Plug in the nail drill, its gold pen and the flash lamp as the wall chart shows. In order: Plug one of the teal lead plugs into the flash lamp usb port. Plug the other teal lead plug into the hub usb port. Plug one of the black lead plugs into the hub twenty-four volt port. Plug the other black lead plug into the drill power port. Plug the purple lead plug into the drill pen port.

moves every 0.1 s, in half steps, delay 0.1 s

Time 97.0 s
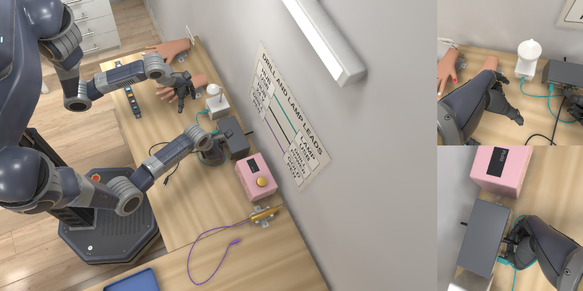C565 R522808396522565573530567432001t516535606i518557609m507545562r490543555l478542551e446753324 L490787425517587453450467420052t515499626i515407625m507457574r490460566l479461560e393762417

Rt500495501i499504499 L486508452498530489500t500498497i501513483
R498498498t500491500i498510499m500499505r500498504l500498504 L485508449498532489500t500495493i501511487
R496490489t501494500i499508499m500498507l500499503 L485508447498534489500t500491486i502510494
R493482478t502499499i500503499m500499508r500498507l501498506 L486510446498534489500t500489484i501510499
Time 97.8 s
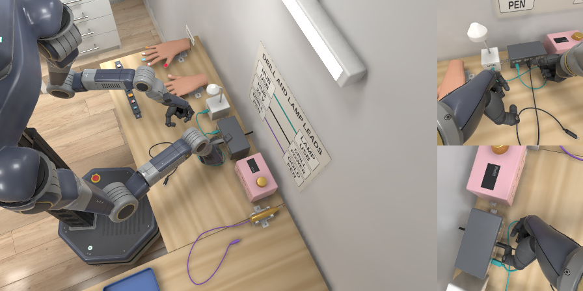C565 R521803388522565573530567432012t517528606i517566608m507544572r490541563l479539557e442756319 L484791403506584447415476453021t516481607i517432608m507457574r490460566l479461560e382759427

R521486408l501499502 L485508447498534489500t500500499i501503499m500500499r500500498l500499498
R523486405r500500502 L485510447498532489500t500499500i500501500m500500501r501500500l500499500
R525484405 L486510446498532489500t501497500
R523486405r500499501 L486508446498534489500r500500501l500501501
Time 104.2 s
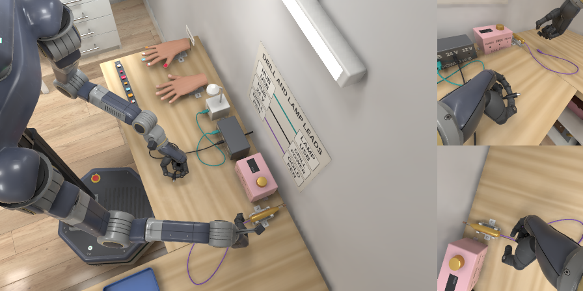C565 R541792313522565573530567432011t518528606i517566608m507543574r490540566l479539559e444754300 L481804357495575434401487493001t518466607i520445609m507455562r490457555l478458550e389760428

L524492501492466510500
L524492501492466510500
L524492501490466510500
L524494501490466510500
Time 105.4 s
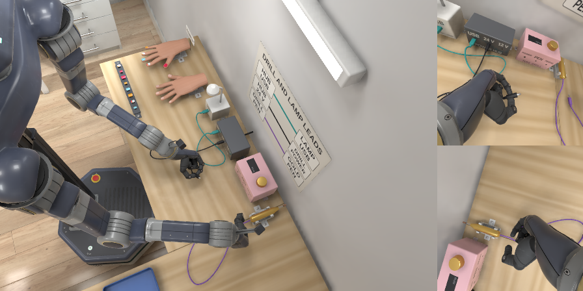C565 R541792313522565573530567432011t518528606i517566608m507543574r490540566l479539559e444755300 L501801357534563430439458433001t518466607i520445609m507455562r490457555l478458550e400763417

L525502499492466510500
L525502499492466510500
L525504499490468510500
L525504499490468510500
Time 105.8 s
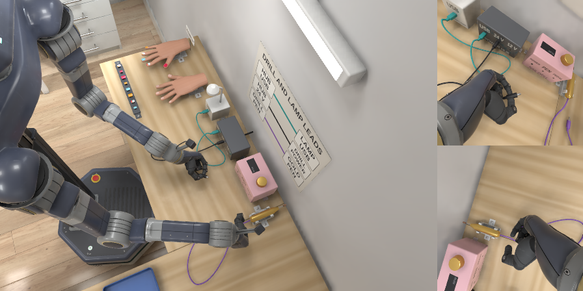C565 R541792313522565573530567432011t518528606i517566608m507543574r490540566l479539559e444755300 L507802357547561436462448423001t518466607i520445609m507455562r490457555l478458550e406763412

L525506499492466510500
L525506499492466510500
L525506497490466510500
L525506497490466510500
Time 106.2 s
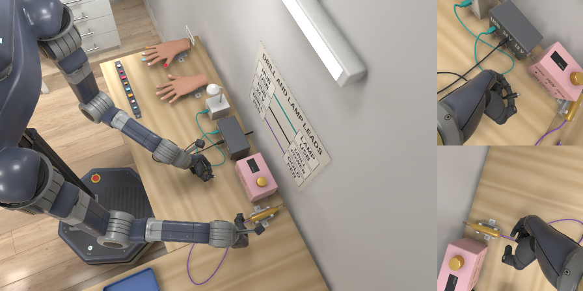C565 R541792313522565573530567432011t518528606i517566608m507543574r490540566l479539559e444755300 L514804357558560445487440421001t518466607i520445609m507455562r490457555l478458550e414762405

L525506497492466510500e534484456
L525504499491466512500
L525504497489468512500
L527506500492470510500
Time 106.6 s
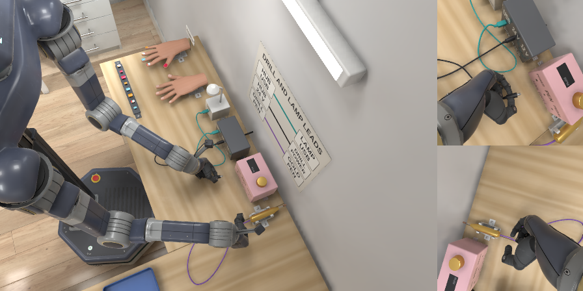C565 R541792313522565573530567432011t518528606i517566608m507543574r490540566l479539559e444754300 L520805357566562457513434426001t518466607i520445609m507455562r490457555l478458550e421759397

L528506504494474507500
L534508512495482505500
L536510514495490503500
L530508513
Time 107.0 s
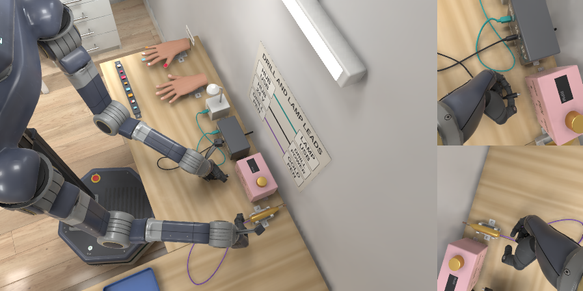C565 R541792313522565573530567432011t518528606i517566608m507543574r490540566l479539559e444754300 L528807358569563465528432432001t518466607i520445609m507455562r490457555l478458550e430754390

L520504511i501510494
L507500506500500500500
R498498502
hold
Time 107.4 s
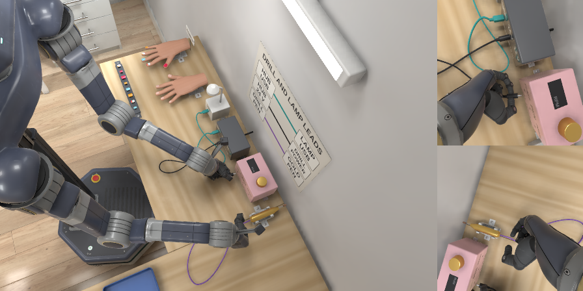C565 R541792313522565573530567432011t518528606i517566608m507543574r490540566l479539559e444755300 L532809360569564465529432433001t517466607i524446609m507455562r490457555l478458550e434752389

hold
hold
L493496505504502501500
L486494507510506500500
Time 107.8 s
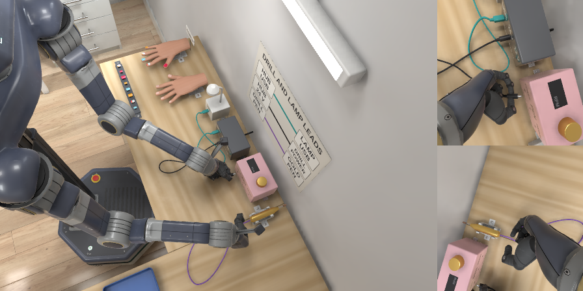C565 R541792313522565573530567432011t518528606i517566608m507543574r490540566l479539559e444754300 L531808360569564466529433432001t516466608i525446608m507455562r490457555l478458550e434752389

L479494512518510500500
L472492516524512501500
L467490519528514504500
L467490519530516505500
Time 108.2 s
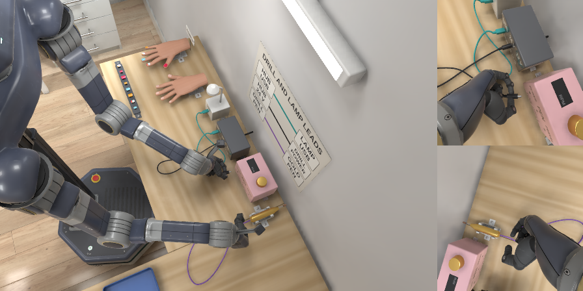C565 R541792313522565573530567432011t518528606i517566608m507543574r490540566l479539559e444754300 L526807362565570470524444421001t516466608i525446608m507455562r490457555l478458550e431753390

L467496521530516503500t502488493
L465498519530516503500t502489494i496508495
L465502519532516503500
L465504519532516503500t503490494
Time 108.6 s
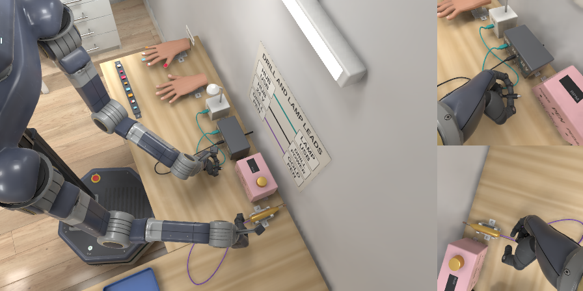C565 R541792313522565573530567432011t518528606i517566608m507543574r490540566l479539559e444754300 L519807367560577480515464408001t516466607i523445608m507455562r490457555l478458550e427756393

L465508521530516503500
L467510519530516503500
L470512516528514502500
L472514514522512503500
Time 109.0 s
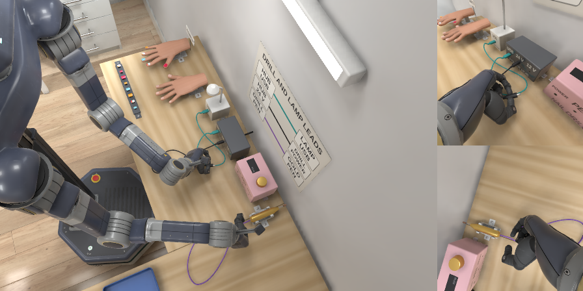C565 R541792313522565573530567432011t518528606i517566608m507543574r490540566l479539559e444754300 L512809371556582492503488401001t517466607i521445609m507455562r490457555l478458550e423758396

L481518510514508501500
L488524508510504500500
L493524505t501490495i500510494
L498520502500502500500t501493496i500508495
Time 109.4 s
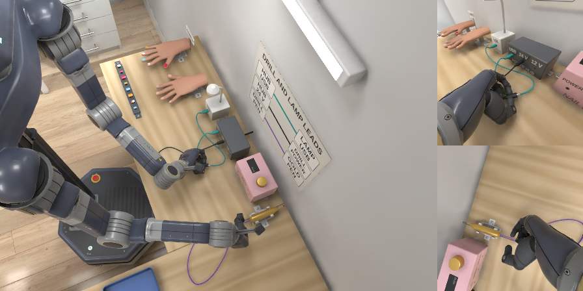C565 R541792313522565573530567432011t518528606i517566608m507543574r490540566l479539559e444754300 L508814373555584498498499400001t517466607i521445608m507455562r490457555l478458550e421759397

L498512502t500498499i500503499
Lt500501500i501499500
Lt500502500i500498500
Lt500504501i500496500
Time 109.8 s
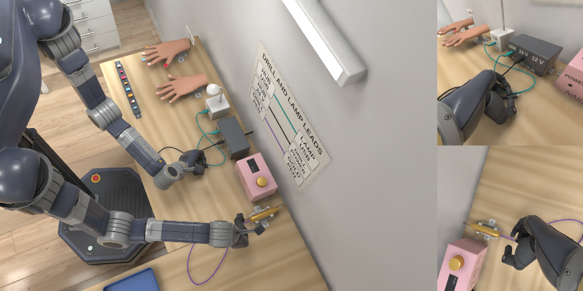C565 R541792313522565573530567432011t518528606i517566608m507543574r490540566l479539559e444754300 L508816373555584497497498400002t516467607i520445609m507455562r490457555l478458550e422759397

Lt500504501i500495500
Lt500509500i499487500m500501505r500502505l500502504
Lt501504500i498487500m500502507l500501503
Lt501501498i497488499m500501508r500502510l501502506
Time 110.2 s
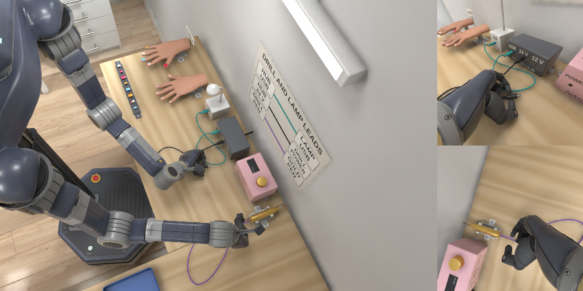C565 R541792313522565573530567432011t518528606i517566608m507543574r490540566l479539559e444754300 L508816373555584497497498400013t516474608i520436608m507456565r490458558l478459552e422759397

Li496493499m500500506l501501502
L498498502m500500505r500500508l501502503
L497490503i498499501r500500507l501501503
L495478503i499502501
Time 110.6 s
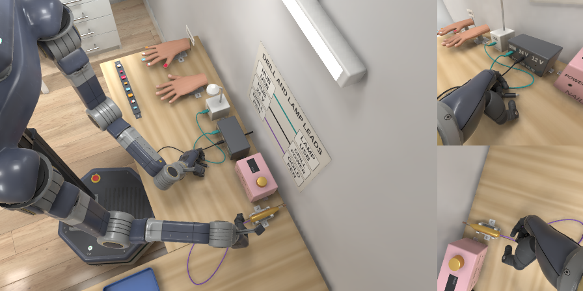C565 R541792313522565573530567432011t518528606i517566608m507543574r490540566l479539559e444754300 L508816373554584497497498400016t517473606i517427607m507457573r490460567l479461556e422759397

L483466502i500505500r500500501l500500502
L469460501i501505500r500499497
L457462501
L454466502r500500498
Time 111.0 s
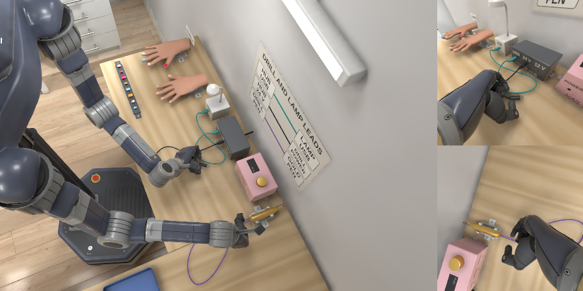C565 R541792313522565573530567432011t518528606i517566608m507543574r490540566l479539559e444754300 L503808373555584497497498400014t517473606i517432607m507457574r490459569l479461559e418760399

L463476502r500501498
L475486503
L487494501
L496498501
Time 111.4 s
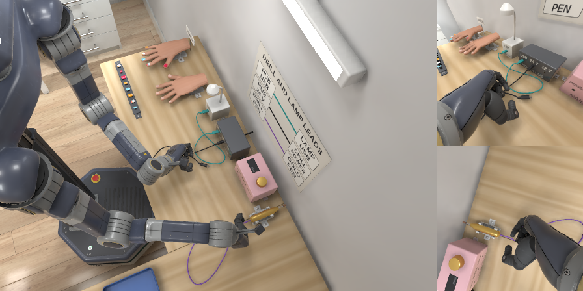C565 R541792313522565573530567432011t518528606i517566608m507543574r490540566l479539559e444754300 L496804373555584497497498400013t517473606i518433608m507457574r490460566l478461559e414761403

hold
hold
L504504501500504500500t500499500i500501500
L512510503500510500500t500495498i500505498m500500499r500499498l500499499
L521518505500518500500t500498500i500502500m499500500r500500499l500499500
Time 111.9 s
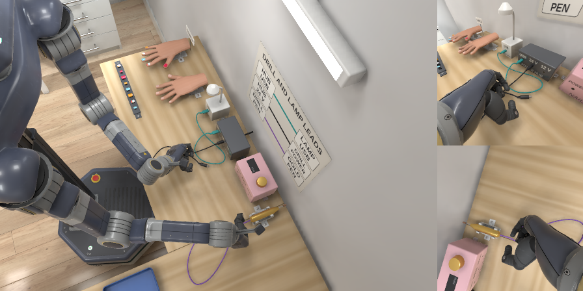C565 R541792313522565573530567432011t518528606i517566608m507543574r490540566l479539559e444754300 L497805373554584496495498400013t517473606i518433608m507457574r490460566l478461559e414761403

L530524505500526500500t501495498i501505498m500500498r500500498l501499499
L532528505500528500500t500501501i500500501m500500501r500500501l501500501
L530528505500526500500t500497499i500504499m500500499r500500499l501500499
L524528503500520498500t499502501i499498501m500500502r500500501l500501501
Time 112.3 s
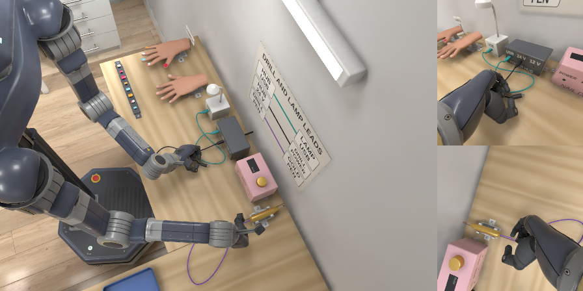C565 R541792313522565573530567432011t518528606i517566608m507543574r490540566l479539559e444754300 L504810374552584486477498403007t518469605i518437607m506457573r490460565l479461559e413762406

L514528503500512498500t500502501r500500501
L504524501500506500500
L500520500
L500512502
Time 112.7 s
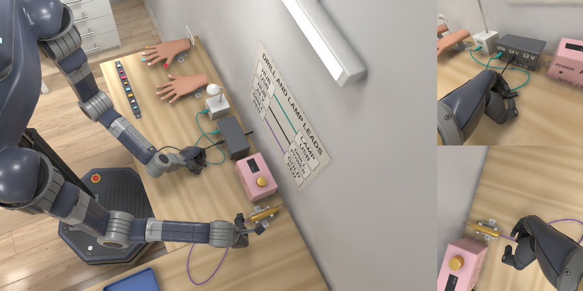C565 R541792313522565573530567432011t518528606i517566608m507543574r490540566l479539559e444754300 L507816374551584482469499405010t517471606i518435607m506457574r490460566l479461559e412762407

L498508502
Lt500495500i500504501
hold
Li500499501
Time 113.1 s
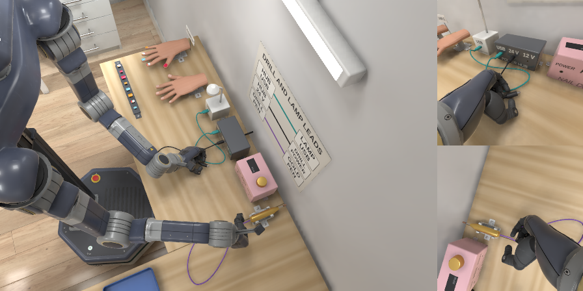C565 R541792313522565573530567432011t518528606i517566608m507543574r490540566l479539559e444754300 L507816374551584483469499405007t518469606i518436607m506457574r490460566l479462559e413762406

Lt500498500
Lt500499500
Lt500499500
Lt500498500
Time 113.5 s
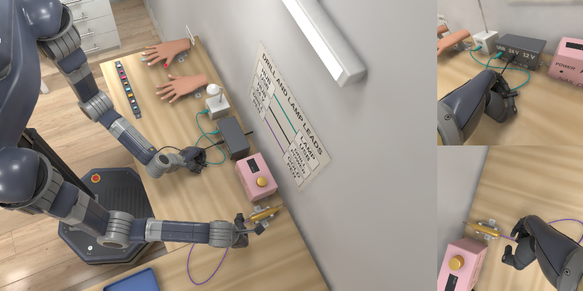C565 R541792313522565573530567432011t518528606i517566608m507543574r490540566l479539559e444754300 L507816374551584483469499405004t518466606i518436606m506457574r490460566l479461559e413762406

Lt500498500
Lt500498500
hold
Lt500499500
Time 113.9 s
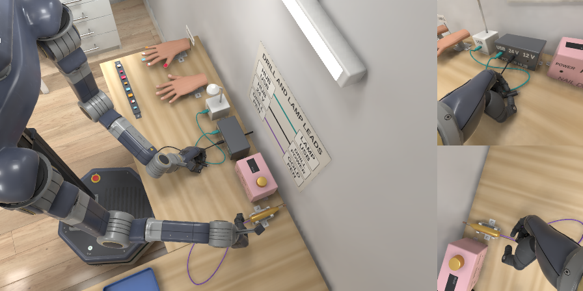C565 R541792313522565573530567432011t518528606i517566608m507543574r490540566l479539559e444754300 L507816374551584483469499405002t518464606i518436606m506457574r490460566l479461559e413762406

Lt500499500
Lt500503500
Lt500499497i500504499m500500499r500500499l500499499
Lt501492494i501509496m500500497r500500497l500499498
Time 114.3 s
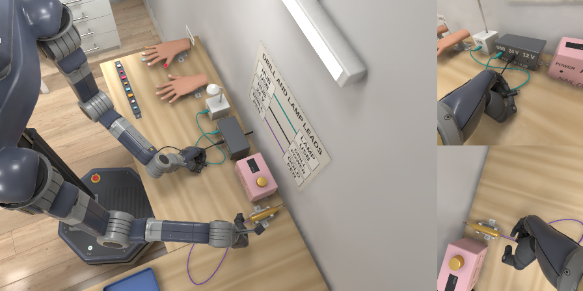C565 R541792313522565573530567432011t518528606i517566608m507543574r490540566l479539559e444754300 L507816374551584483469499405003t518464606i518436606m506457574r490460566l479461559e413762406

Lt502485491i503515493l501500497
Lt500504502i500497502m500500501r500500501l500500501
Lt500498499i500504500m500500501r500500501l500500501
Lt501491495i500510496m500500498r500499498l500499499
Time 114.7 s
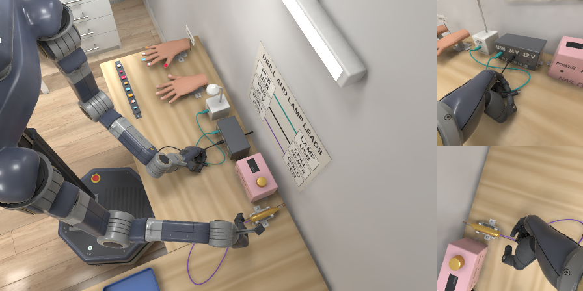C565 R541792313522565573530567432011t518528606i517566608m507543574r490540566l479539559e444754300 L507817374550585482468499405000t518463605i519439606m506457573r490460565l479461558e413762407

Lt502485492i502515493r500500497l501500497
L498498500m500500497r500500497l501499497
L498484500t502484491i503515492m500500497r500500497
L500468498497498497500m500500497l500500498
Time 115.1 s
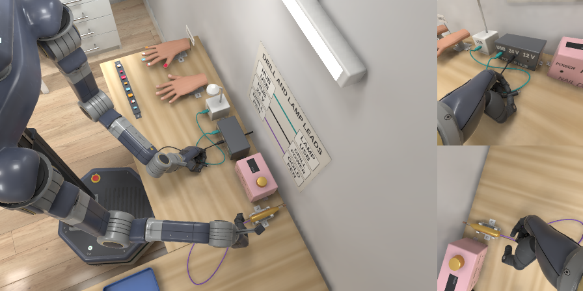C565 R541792313522565573530567432011t518528606i517566608m507543574r490540566l479539559e444754300 L507816374550584482468499405000t518462605i520440607m507457570r490460562l479460555e413762407

L500454498494496499500t502484490i502516491m500500497r500500497l500500498
L506456493490490500500m500500497l500500498
L513470489482484500500m500500497r500499497l500499498
L518482484475480501500
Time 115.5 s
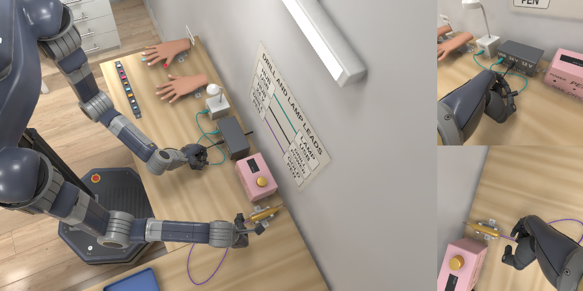C565 R541792313522565573530567432011t518528606i517566608m507543574r490540566l479539559e444754300 L508807372552583480474493404000t518462605i519440608m507457566r490460559l479460553e413762406

L520488484475476501500m500499498l500499499
L518490482475476501500r500499499l500499499
L518492482473476500500
L518494482473478500500
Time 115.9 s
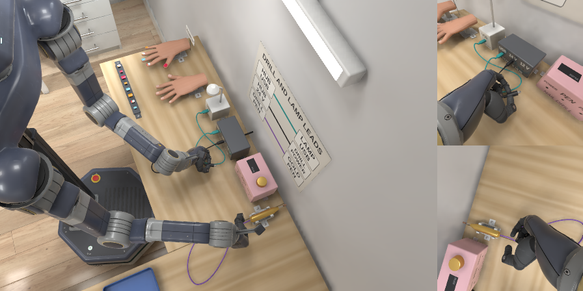C565 R541792313522565573530567432011t518528606i517566608m507543574r490540566l479539559e444754300 L513805368556578474491474404000t518462605i519440608m507456564r490458557l478458551e418760401

L518496482473478502500m500499499r499499499
L518498482473476502500
L518502482475476501500
L518504482475478501500
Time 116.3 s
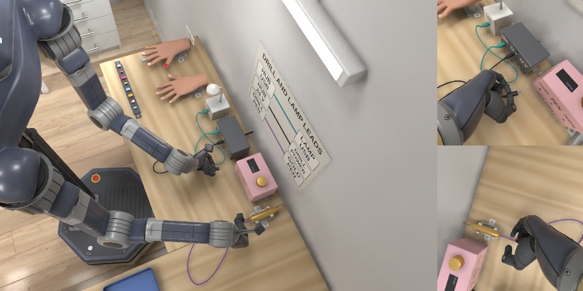C565 R541792313522565573530567432011t518528606i517566608m507543574r490540566l479539559e444754300 L518804363561573469508455411000t518462605i519440608m507455563r490457556l478458551e423758397

L518504482473476500500
L518506484473476500500
L518508485475480501500
L525508491479484501500
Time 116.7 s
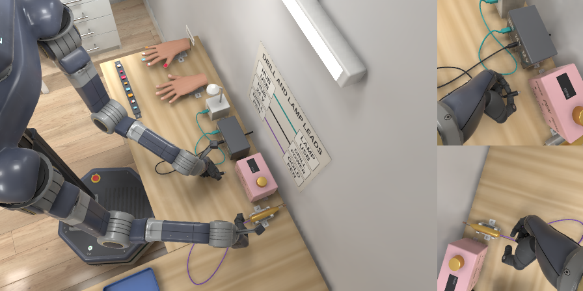C565 R541792313522565573530567432011t518528606i517566608m507543574r490540566l479539559e444754300 L523806359567566466523439425000t518462605i519440608m507455563r490457556l478458551e427756393

L533508501485488501500
L533508507492492500500
L528508510
L518504510
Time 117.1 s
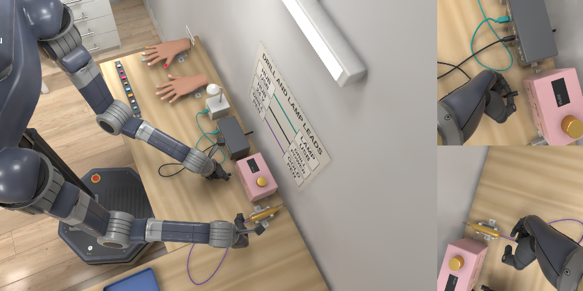C565 R541792313522565573530567432011t518528606i517566608m507543574r490540566l479539559e444754300 L530808359569563466530432433000t518462605i519440608m507455563r490457556l478458551e432753390

hold
hold
hold
hold
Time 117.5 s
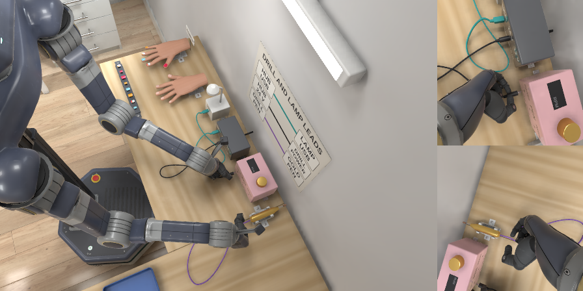C565 R541792313522565573530567432011t518528606i517566608m507543574r490540566l479539559e444754300 L532808360569564466529432433000t518462605i519440608m507455563r490457556l478458551e434752390

L500498500
L502498498
L504498501
L503498505
L503500505
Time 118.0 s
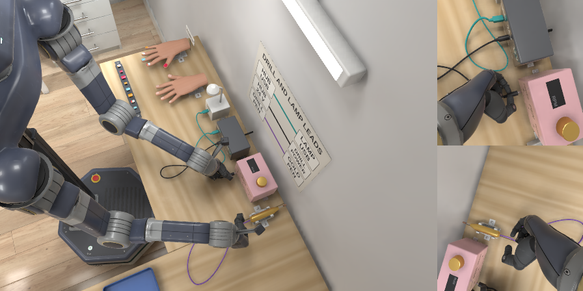C565 R541792313522565573530567432011t518528606i517566608m507543574r490540566l479539559e444754300 L533808360569563466529432433000t518462605i519440608m507455563r490457556l478458551e435751390

L503500505
L505498505
L505498505
L505498505
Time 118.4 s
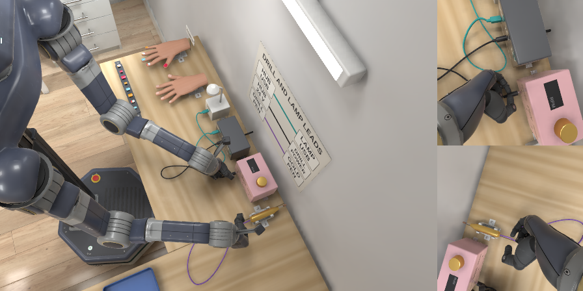C565 R541792313522565573530567432011t518528606i517566608m507543574r490540566l479539559e444754300 L534808360569564466529432433000t518462605i519440608m507455563r490457556l478458551e436751390

L505496503t503483490i503517489
L507494504
L509494506
L509494506
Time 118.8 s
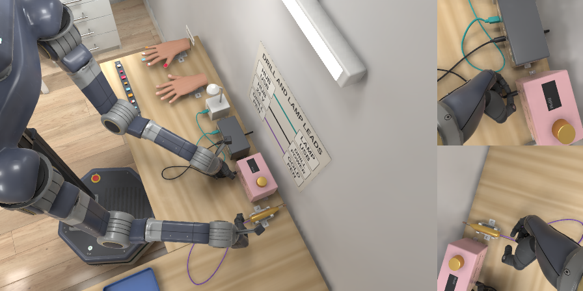C565 R541792313522565573530567432011t518528606i517566608m507543574r490540566l479539559e444754300 L535808361569564466530432433000t517462606i518440607m507455563r490457556l478458551e437750389

L511494507
L513494507
L515494507
L517494508
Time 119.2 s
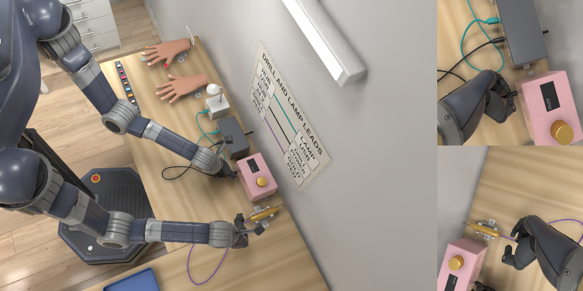C565 R541792313522565573530567432011t518528606i517566608m507543574r490540566l479539559e444754300 L535808361569564466530432433000t517462606i518440607m507455563r490457556l478458551e438750389

L519494508
L519494508
L519492508
L515494507
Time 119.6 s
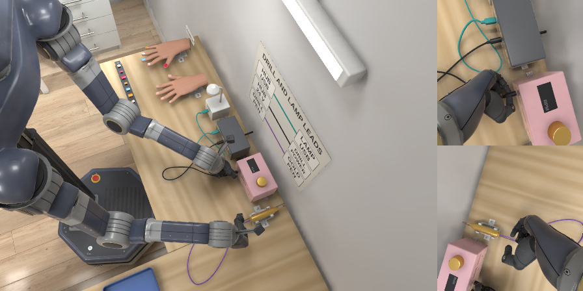C565 R541792313522565573530567432011t518528606i517566608m507543574r490540566l479539559e444754300 L537808362569564466530432433000t516461605i518440608m507455563r490457556l478458551e439749389

L516492510
hold
hold
L509494506
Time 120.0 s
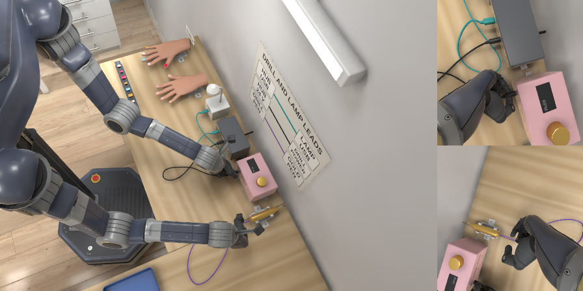C565 R541792313522565573530567432011t518528606i517566608m507543574r490540566l479539559e444754300 L537808362569564466530432433000t515461605i518440608m507455563r490457556l478458551e440749389

L502496502
L496498501
L490498498
L492498500500500500500
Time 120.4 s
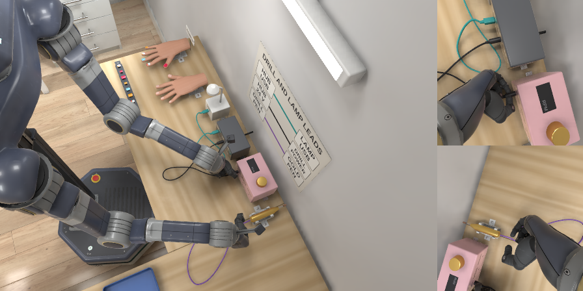C565 R542792313522565573530567432011t518528606i517566608m507543574r490540566l479539559e444754300 L537808362569564466530432433000t516461605i518440608m507455563r490457556l478458551e439749389

L494498501
L494498501
hold
Ri500499499 Lt503483489i503516489
